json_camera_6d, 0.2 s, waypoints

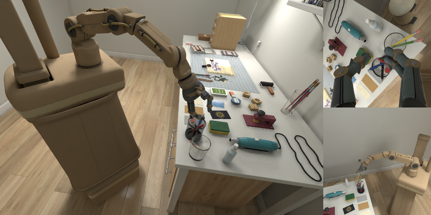R 155 19 562, 52 76 40, -80 60 -10, 24, tips 0 -20 122, 10 19 123, -10 19 123. Camera 609, 7 -75 -66
{"arm": {"position": [0.155, 0.019, 0.562], "rotation": [0.314, 0.271, -0.910, -0.797, 0.596, -0.098], "gripper": 0.024, "thumb": [0.000, -0.020, 0.122], "index": [0.010, 0.019, 0.123], "middle": [-0.010, 0.019, 0.123]}}

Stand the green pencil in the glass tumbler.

{"arm": {"position": [0.171, 0.009, 0.570], "rotation": [0.433, 0.159, -0.887, -0.729, 0.641, -0.241], "gripper": 0.024, "thumb": [0.000, -0.019, 0.122], "index": [0.010, 0.018, 0.123], "middle": [-0.010, 0.018, 0.123]}}
